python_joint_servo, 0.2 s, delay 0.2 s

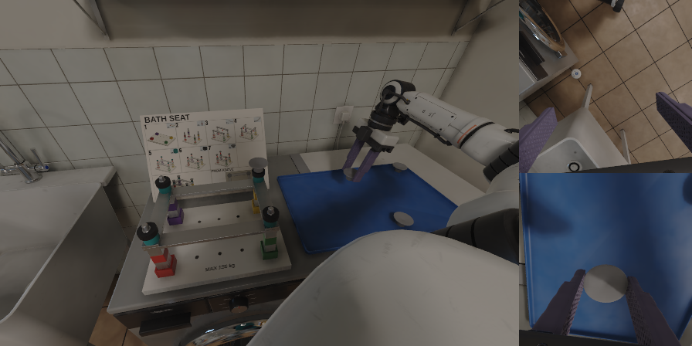R joints 116 104 -106 76 -87 95 98, 285 -663 114, 12 16 -98, -82 58 -1, 52. L joints 118 52 -90 107 -67 105 -93, 400 240 286, 0 0 -100, -48 88 0, 128. Torso joints 387. Base. Head -46 37. Camera 131 -62 521, 56 -57 -60, -72 -70 0
right.servo_j([2.022, 1.821, -1.848, 1.324, -1.515, 1.664, 1.718])
right.gripper.move(0.052)
left.servo_j([2.055, 0.911, -1.576, 1.867, -1.165, 1.837, -1.627])
left.gripper.move(0.128)
torso.move(0.387)
base.move(0.000, 0.000, 0.000)
head.move(-0.799, 0.648)

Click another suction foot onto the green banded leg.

right.servo_j([2.095, 1.837, -1.772, 1.631, -1.477, 1.832, 1.827])
right.gripper.move(0.043)
